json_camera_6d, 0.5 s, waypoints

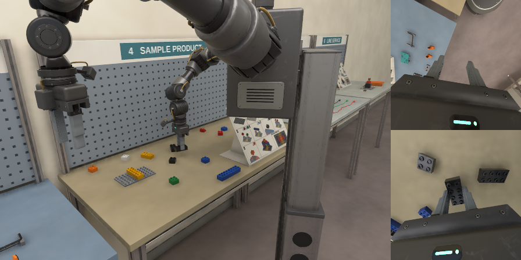R -76 85 1369, 3 95 32, -45 -28 85, 31. L -269 21 564, 2 95 32, 83 17 -54, 54. Base. Camera 575, -3 -95 -32
{"right": {"position": [-0.076, 0.085, 1.369], "rotation": [-0.894, 0.170, -0.414, -0.447, -0.278, 0.850], "gripper": 0.031}, "left": {"position": [-0.269, 0.021, 0.564], "rotation": [0.563, -0.281, 0.777, 0.826, 0.165, -0.539], "gripper": 0.054}, "base": [0.000, 0.000, 0.000]}

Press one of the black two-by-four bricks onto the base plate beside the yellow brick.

{"right": {"position": [-0.153, 0.103, 1.285], "rotation": [-0.993, -0.013, 0.121, 0.119, -0.321, 0.940], "gripper": 0.000}, "left": {"position": [-0.270, 0.021, 0.563], "rotation": [0.563, -0.281, 0.777, 0.826, 0.165, -0.539], "gripper": 0.054}, "base": [0.000, 0.000, 0.000]}
